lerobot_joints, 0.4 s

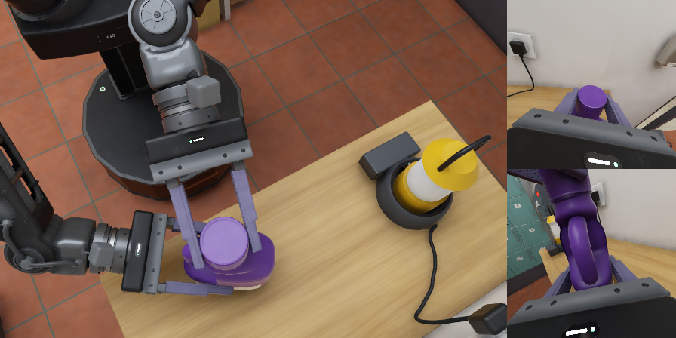R joints 1 51 -19 86 -87 -62 41, 700 -89 69, 52 81 -25, 84 -54 -1, 73. L joints -16 40 20 94 66 -36 -82, 709 -88 215, 88 -20 -44, -22 -98 -1, 56. Torso joints 535. Camera 793 -115 687, -30 20 -93, 49 87 3
{"right_j1.pos": 0.6, "right_j2.pos": 51.1, "right_j3.pos": -18.8, "right_j4.pos": 86.5, "right_j5.pos": -86.6, "right_j6.pos": -62.0, "right_j7.pos": 40.9, "right_grip.pos": 67, "left_j1.pos": -16.5, "left_j2.pos": 39.5, "left_j3.pos": 20.5, "left_j4.pos": 94.1, "left_j5.pos": 66.4, "left_j6.pos": -35.9, "left_j7.pos": -82.0, "left_grip.pos": 51, "t1.pos": 535.5}

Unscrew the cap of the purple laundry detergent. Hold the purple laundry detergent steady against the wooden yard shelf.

{"right_j1.pos": 0.3, "right_j2.pos": 51.1, "right_j3.pos": -18.9, "right_j4.pos": 86.5, "right_j5.pos": -86.9, "right_j6.pos": -61.6, "right_j7.pos": 40.6, "right_grip.pos": 58, "left_j1.pos": -28.7, "left_j2.pos": 52.3, "left_j3.pos": 18.4, "left_j4.pos": 77.3, "left_j5.pos": 78.0, "left_j6.pos": -64.3, "left_j7.pos": -78.8, "left_grip.pos": 42, "t1.pos": 535.4}
